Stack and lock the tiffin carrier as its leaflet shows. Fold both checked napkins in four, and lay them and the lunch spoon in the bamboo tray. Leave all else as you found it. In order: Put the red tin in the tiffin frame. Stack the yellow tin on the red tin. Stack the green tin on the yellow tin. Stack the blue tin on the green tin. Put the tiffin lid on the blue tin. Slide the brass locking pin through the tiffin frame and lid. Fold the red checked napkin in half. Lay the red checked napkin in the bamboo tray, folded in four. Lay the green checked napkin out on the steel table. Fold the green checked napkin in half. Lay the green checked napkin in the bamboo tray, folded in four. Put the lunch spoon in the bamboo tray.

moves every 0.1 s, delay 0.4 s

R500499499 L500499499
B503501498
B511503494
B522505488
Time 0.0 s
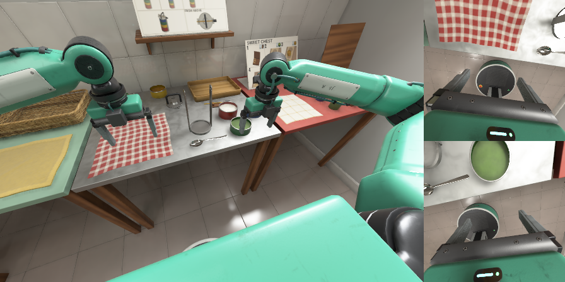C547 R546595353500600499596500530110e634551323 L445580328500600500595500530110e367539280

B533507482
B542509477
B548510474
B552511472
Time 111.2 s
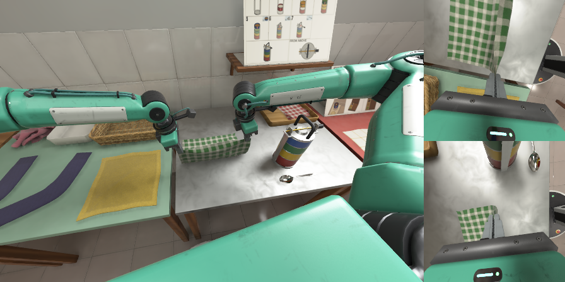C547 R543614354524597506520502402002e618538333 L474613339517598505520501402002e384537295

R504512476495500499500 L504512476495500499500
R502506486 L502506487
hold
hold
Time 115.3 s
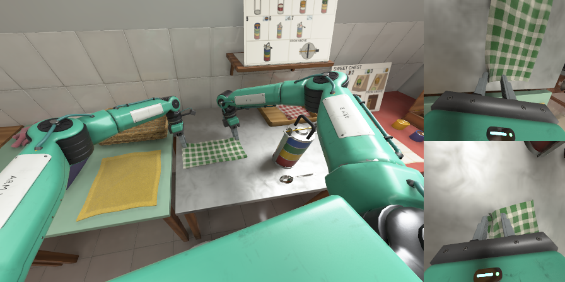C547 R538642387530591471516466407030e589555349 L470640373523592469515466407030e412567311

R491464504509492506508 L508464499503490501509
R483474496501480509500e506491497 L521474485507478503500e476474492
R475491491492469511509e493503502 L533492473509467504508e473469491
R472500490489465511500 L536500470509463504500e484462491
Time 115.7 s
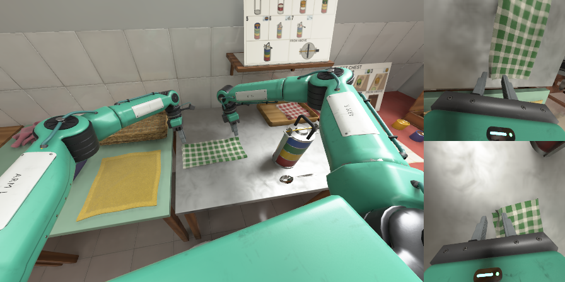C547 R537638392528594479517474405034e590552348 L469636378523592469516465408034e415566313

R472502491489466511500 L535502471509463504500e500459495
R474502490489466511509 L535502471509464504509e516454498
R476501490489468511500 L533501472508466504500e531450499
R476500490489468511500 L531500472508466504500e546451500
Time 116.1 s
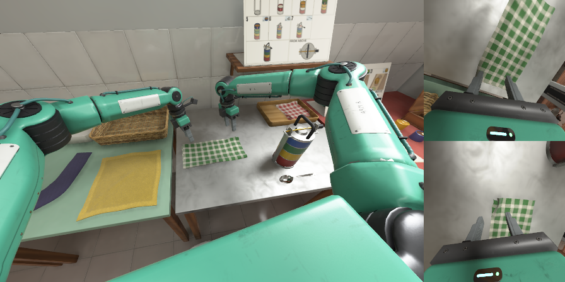C547 R529628392518598487552479417051e593547347 L480626372526596489552477418051e406554310

R477501490490469510509 L529500473508466503509e557455498
R477502490490470510500 L528500473508467503500e566460495
R476502490490469510500 L528501472508466504500e564474495
R481506489492473509503 L524505477507470503503e544501502
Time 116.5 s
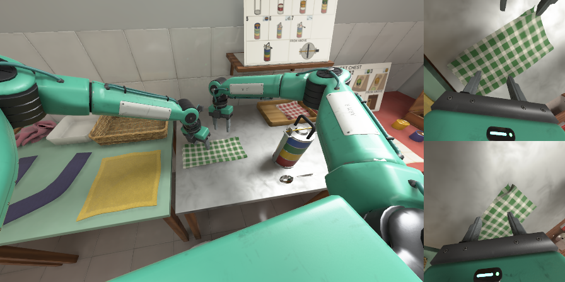C547 R517629388510597477589481458060e588552349 L495627360518597515588491454060e413532308

R485514488494480507500 L518513485506476502500e525523511
R492520489496488504500 L511519495504484501500e510533515
R497520490498494502500 L504521502502493500500e498534514
R500514492 L499515503e492527510
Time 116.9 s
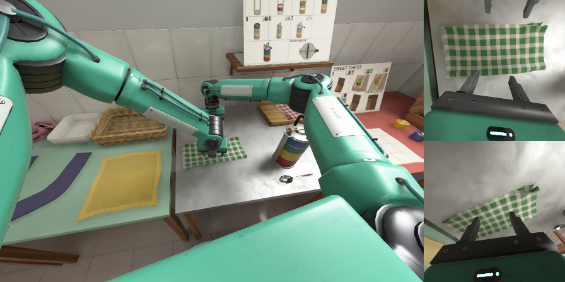C547 R508630384508594468600491499069e579557352 L506628349503595531600498496069e440514306

R501505496 L498506501500500500500e494514505
Le498505502
hold
hold
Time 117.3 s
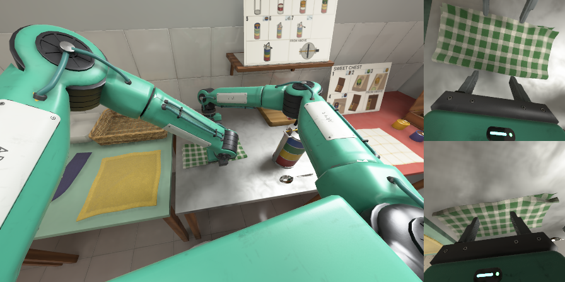C547 R504639379508592463598500521072e576562352 L511636346492593537598500521072e446525310

R499505500500503500500 L497504505500502500500e491514504
R499510501500504500500 L494509511500503500500e483525507
R500513500500503500500 L494514511500503500500e483531508
R500511497501502500500 L497513508e487530507
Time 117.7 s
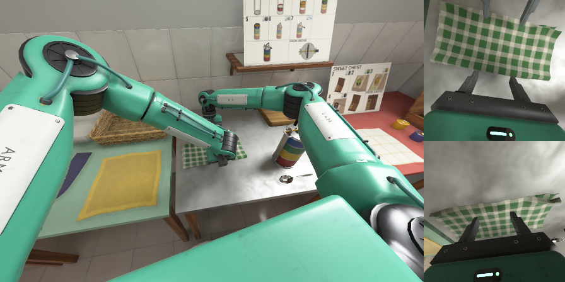C547 R505639379508593463598500521072e577563352 L511637347492593537598500521072e444528311

R501506496 L499508503e493519504
L499502500e496507501
hold
R499500499
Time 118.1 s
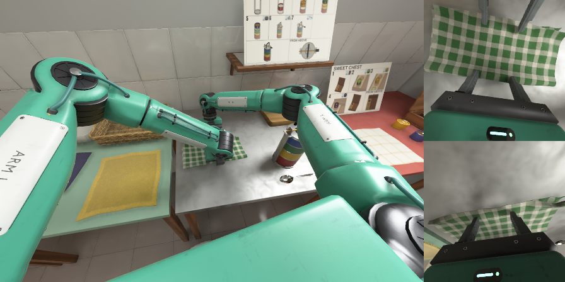C547 R505644379506593463599500516072e577565352 L510642351493593536599500517072e439536313

hold
L500500499
R499501499499499499500 L500501500501501500500
R499502499 L499502500
R500502498500500500500
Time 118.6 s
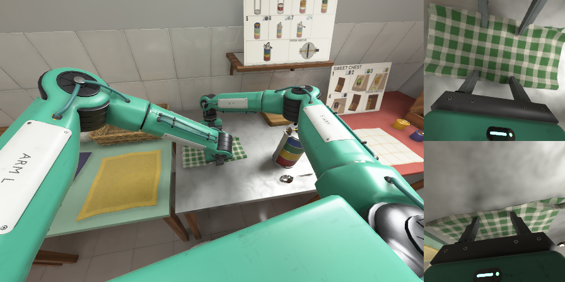C547 R505645379506593463599500516072e577566352 L509643352494593537599500517072e437540315

L499502500
R500502498500500499490 L499502500499500500490
R500502498500500499490 L499502498499500500490
R500502497500500500490 L499502498500500500490
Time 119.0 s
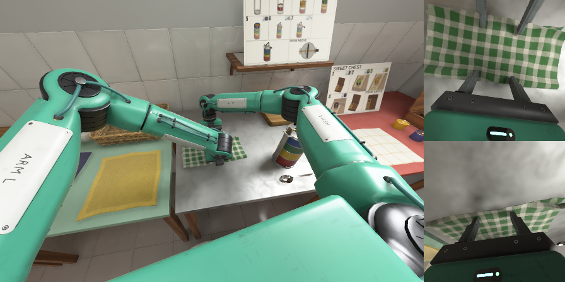C547 R505645379506592462599500517072e576566352 L509644353494592538599500516072e438541315

R501502498500500500490 L499502499500500500490
R501502499500500499490 L499502499500500500490
R500502499500500499490 L499502499500500500490
R500502498500500499490 L499502498500500500490
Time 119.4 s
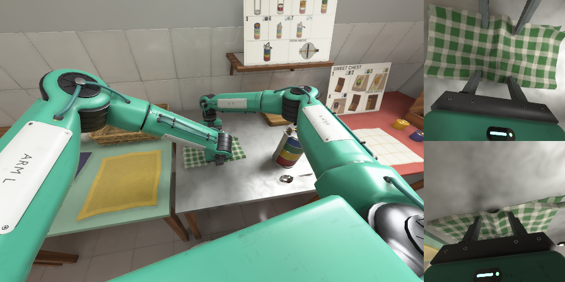C547 R505645379506593463599500516062e577566352 L510644353494593537599500516053e437541315

R500502498500500500490 L499502499500500500490
R500503499500500500490 L499502499499500500490
R501502499500500499490 L499502499499500500490
R501502498500500499490 L500502498500500500490
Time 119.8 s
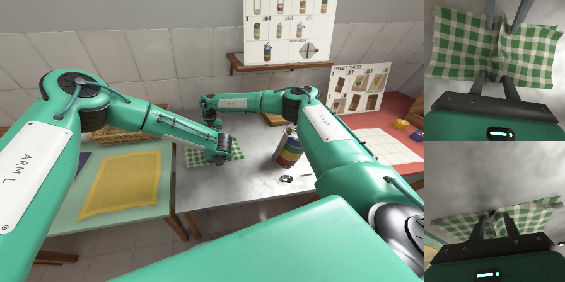C547 R505645379506593463599500516039e577566352 L509644353494592538599500516033e437541315

R500502498500500500490 L500502498500500500490
R500502498500500500490 L499502498500500500493
R500502498500500500493 L499503498500500500494
R500502498500499499495
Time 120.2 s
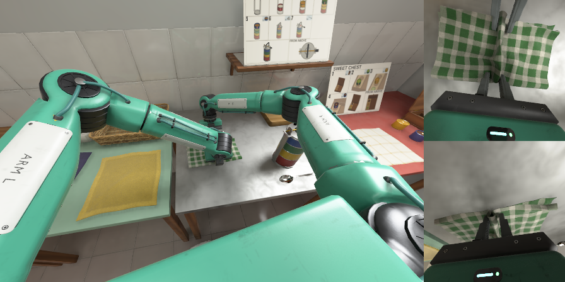C547 R505645379506593463599500516022e576566352 L509644353494593537599500516022e437541315

hold
R500502499500500500500
hold
hold
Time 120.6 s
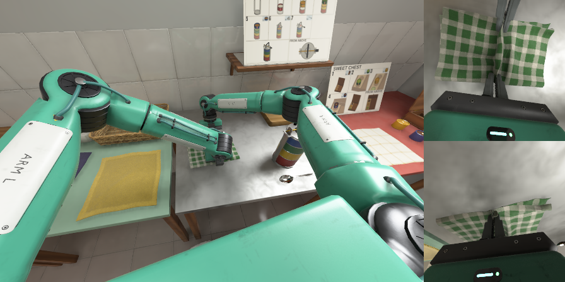C547 R505645379506593463599500516003e577566352 L509644353494592538599500516005e437541315

R500491498 L499491499e491503500
R500477498 L499478499e485501499
R499462499 L499463499500499500495e486490497
R499451498 L500452498e488477494
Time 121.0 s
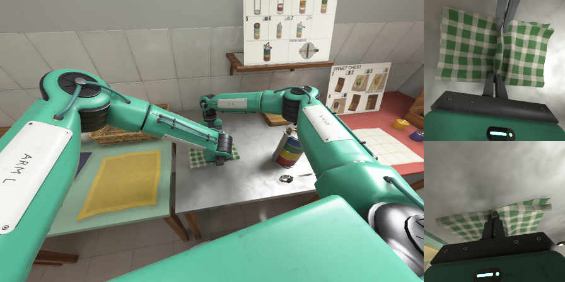C547 R505645379506592463599500517003e577566352 L509644353494592538599500516005e437541315

R499447498 L499448499500500500500e489472492
R499447499 L498448501e490473491
R498449500500501499500 L497450501500501500500e489476491
R498450501500503500500 L495451501500503500500e487477490
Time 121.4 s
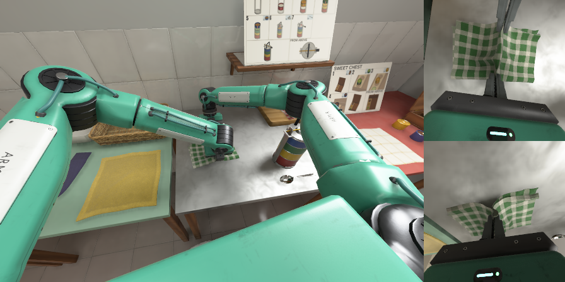C547 R505636378506592462599500517003e578562351 L509635352494593537599500516002e433539314

R499460501500509500500 L491460501500509500500e480484490
R502470502500517500500 L487470502500517500500e472491490
R505482503500525500500 L482482504500525500500
R507491502500531500500 L478491505500531499500
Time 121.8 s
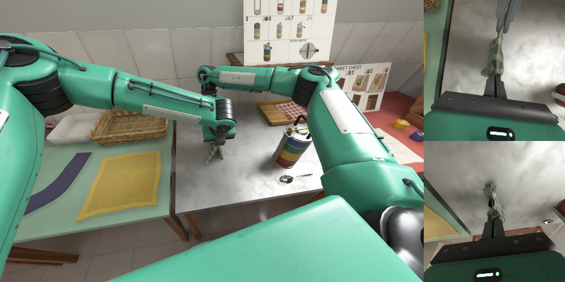C547 R504611379506593463599500515003e580551351 L508610353494593538599500515002e428527310

R507496500500533500500 L477496507500533499500
R507496498500534500500e527497491 L477497508500534500500e460519491
R506495496500534501500e528495490 L478496510500534500500e467521492
R505495494500533501500 L480496512500534500500e472525494
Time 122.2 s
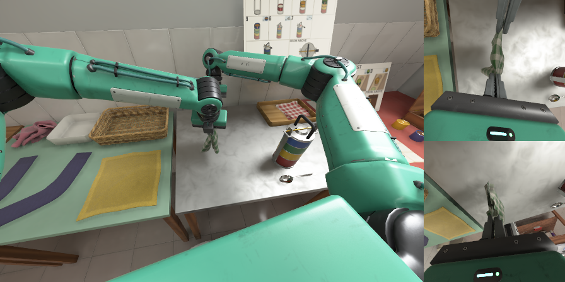C547 R506600381497593463600500491003e585545349 L503599354503593538600500491002e416522306

R504496493500534500500 L481497514501534499500e479527497
R503497492500533500500 L482497515501533499500
R501496493500526500500 L486497512501527500500
R500497494500518500500 L491498508501519500500
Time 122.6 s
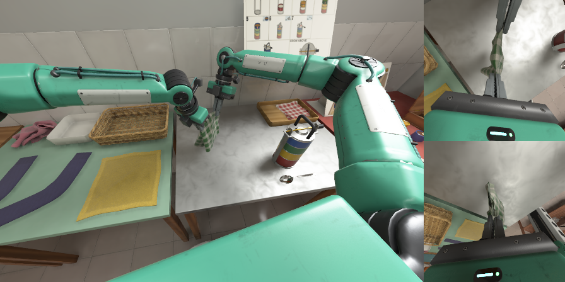C547 R509598380476593471578500438003e598544345 L492597359524593529579499438002e399530302

R499498496500510500500 L496498504500510500500
L499499500500503500500
hold
hold
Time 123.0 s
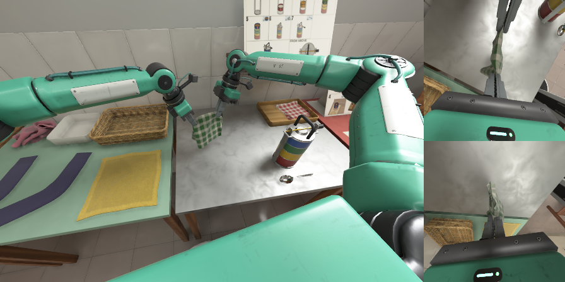C547 R510597377466593483545500411003e608542340 L486596365535592516545499410002e392540301

hold
hold
R500499498 L499499499
hold
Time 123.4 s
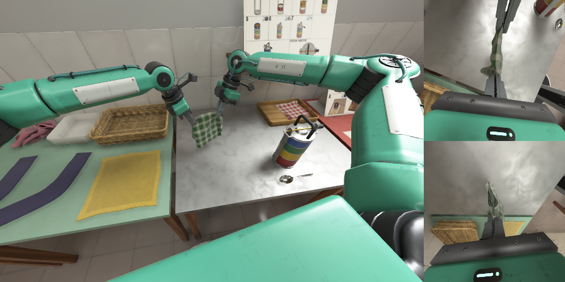C547 R510597377466593485539500408003e610541339 L485596366536592514540499408002e392542301

hold
hold
hold
L499499498500501500500
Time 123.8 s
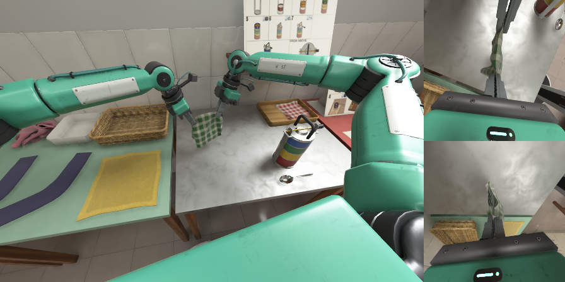C547 R510597377466593485540500408003e610541339 L485596366536592514540499408002e392542301

hold
B501494498
L500499499 B501485493
B502474489
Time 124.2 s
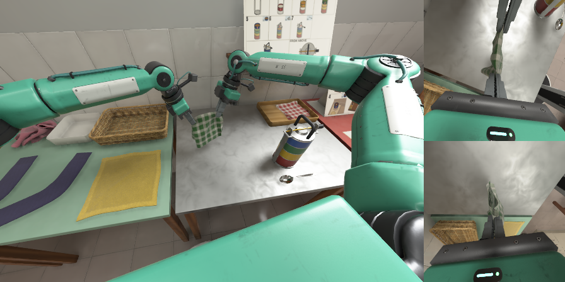C547 R510597377466593485540500408003e610541339 L485596366536592514539499408002e392542301

R504500500 B503464484
B504455480
B504448477
B504442474
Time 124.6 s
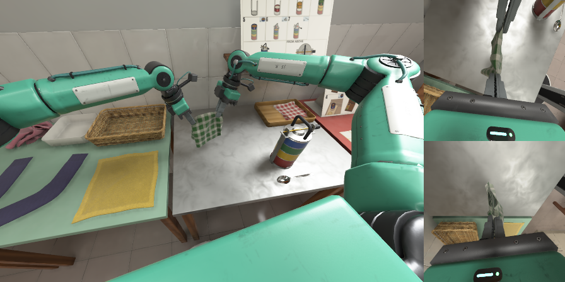C547 R511596377466593485540500408003e610541339 L486596366536592514539499408002e392542301

B505438472
B505436472
B505434471
B504436471
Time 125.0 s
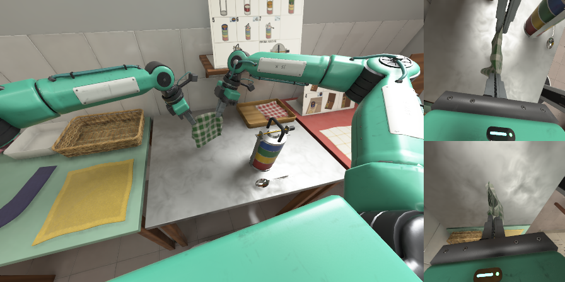C547 R510597377466593485540500408003e606541339 L486596366536592514539499408002e389542299

B504440472
B504444474
B504450478
B503458482
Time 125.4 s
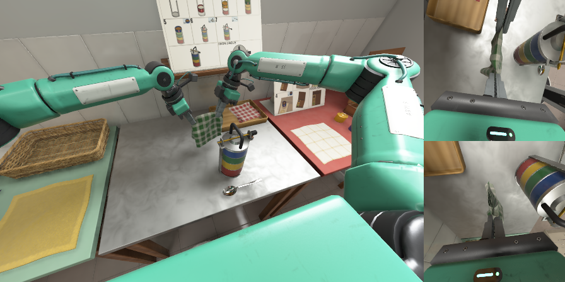C547 R510597377466593485540500408003e610541339 L485596366536592514539499408002e392542301

B503467485
B502476489
B501487494
hold
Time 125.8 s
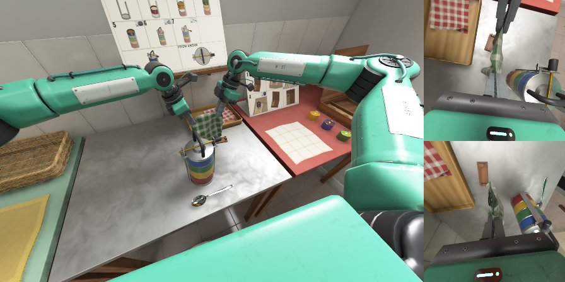C547 R510597376465593485540500408003e609541339 L485596366536592514539499408002e391542301

hold
hold
hold
hold
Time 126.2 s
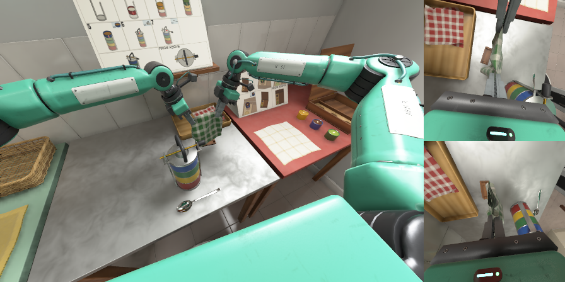C547 R509597376465593485540500408003e608541339 L484596366536592514539499408002e390542300

R500499499 L500499499
hold
hold
hold
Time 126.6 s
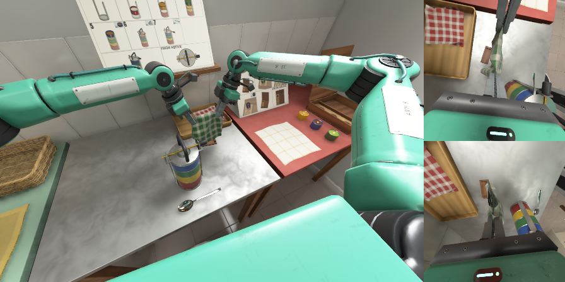C547 R510597377466593485540500408003e610541339 L485596366536592514539499408002e392542301

hold
hold
hold
hold
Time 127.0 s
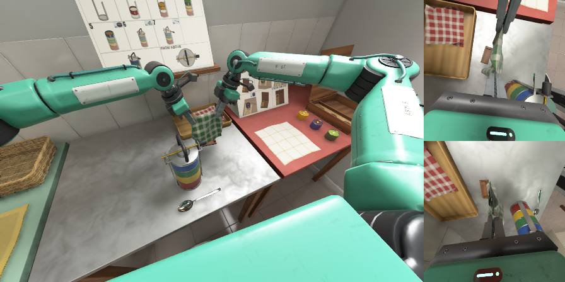C547 R510597377466593485540500408003e610541339 L485596366536592514539499408002e392542301

hold
hold
hold
hold
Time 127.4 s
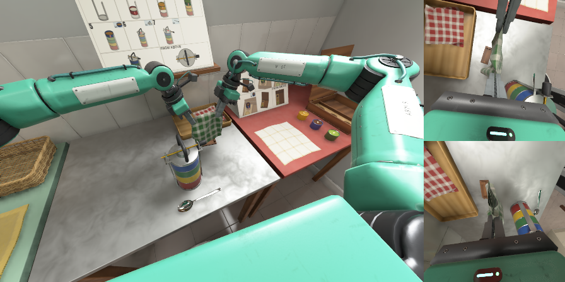C547 R510597377466593485540500408003e610541339 L485596366536592514539499408002e392542301

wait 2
R495503507508500503500 L495503507507500503500
R490509518516499507500 L490509517516499507500
R484516530525499511500 L484517528526499511500
R479522541532499514500 L480523538532498514500
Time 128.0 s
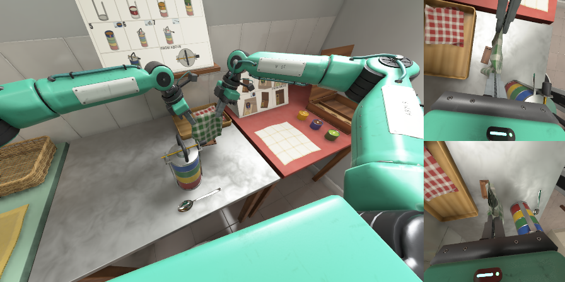C547 R510597377466593485540500408003e610541339 L485596366536592514539499408002e392542301

R478526541529498513500e498519504 L480527539529499512500e505503504
R480529538521499510500e490519508 L482529537521500509500
R481532536514500506500e481519512 L482532535514500506500
R482533535509500504500 L482534534509500504500
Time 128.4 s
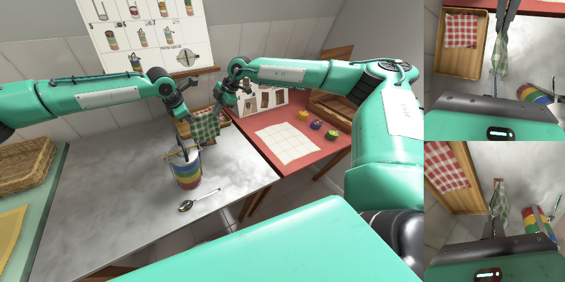C547 R506601385457590505539524411003e612544339 L481600374527590535539523411002e391541301

R483530535506500503500 L482530534506499502500
R484526534504501502500 L483526534504499501500e512523509
R483521534 L483522535503500501500e514520509
R482517535 L483518535e516518509
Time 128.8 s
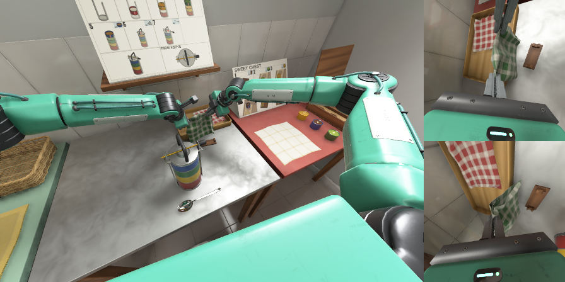C547 R498612401445577531535555425003e608552342 L474611389515577562534555423002e393545303

R483516533500500500500 L483516533500500500500
R485516531 L484515531
R487514527499500499500 L486514527499499499500
R488514524497500499500 L488514523498499498500
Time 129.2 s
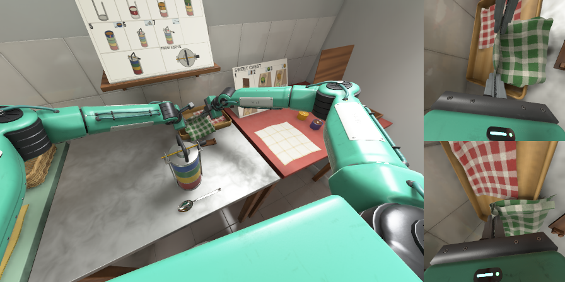C547 R490627418442573537533562429003e596561347 L466626407512572568532562428002e398556306

R488513522497501499500 L489513521497500498500
R489512519497501498518 L490512520497500499519
R493506512 L493506513
R496499506500500500519 L496499506500500500511
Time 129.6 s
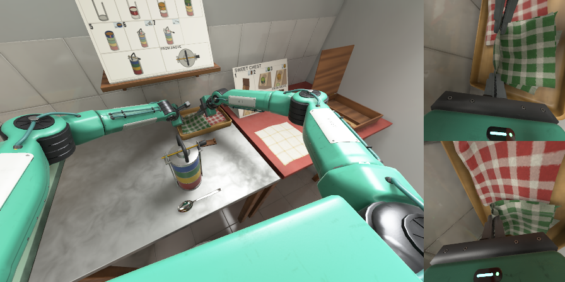C547 R484634432443574536534561429003e582570350 L460634421512573567533561427002e405563309

R496490508503500501500 L495491507503500501500
R495485511506500502500 L495486510506500503500
R497479504511500505500 L497479504511499505500
R503473491513501506500 L504473490513500506500e483472497
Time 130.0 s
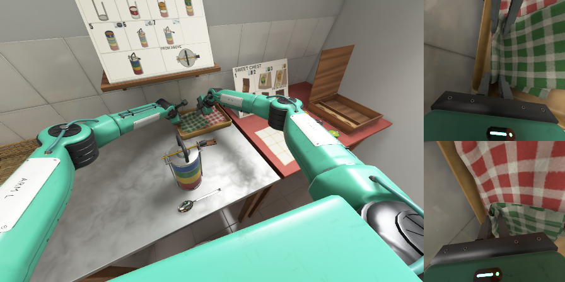C547 R480640441444576532535557425021e568576351 L456639430514576563534557425021e414571311

R513472472 L513473470507500503500e476467493
R520476455500500500504 L520478455499500499504
R522480448495499498500 L521482449494500497500e478476490
R523484447492499497500e537474490 L522484447492500496500e482478491
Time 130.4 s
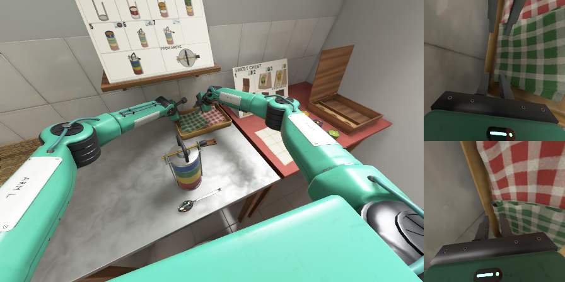C547 R478635445441571539532565431024e568575351 L454634433510570570532565431024e414569311

R523485448492500496500 L523484448492500496500e485480491
R522485450493500496500 L522484450493500497500
R518488460494500497500 L517487460494500498500
R512491472495500498503 L512492473495500498503
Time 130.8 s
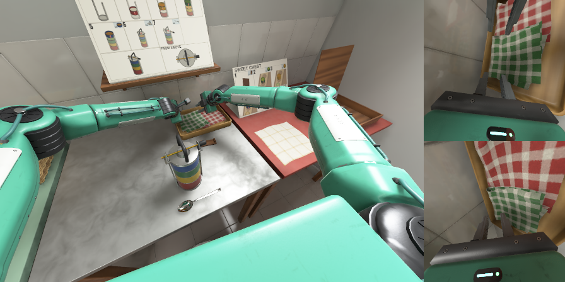C547 R486624429440568542531568434028e589563349 L462623417510568572531567432028e402554308

R505496486 L505497486
hold
hold
R500499498
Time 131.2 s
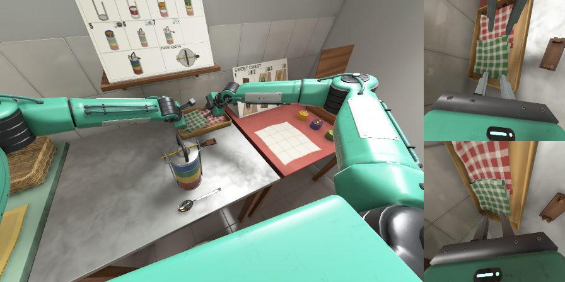C547 R494618410443574536533561428028e604553344 L470617399513574566533560427028e396546304

hold
hold
hold
hold
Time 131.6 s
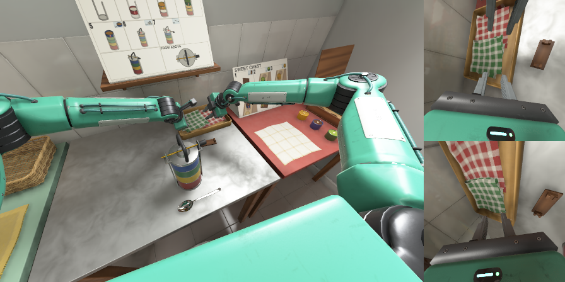C547 R496617405444576533534558426031e606552342 L472616394514576564534557425031e395545303

R504499489497499499500 L493497491498500500500
R509500476494499499500 L486494482495499500500
R515500460491499499500 L475490471493499501500e479485484
R520502448488498499500 L467487461490498502503e473481478
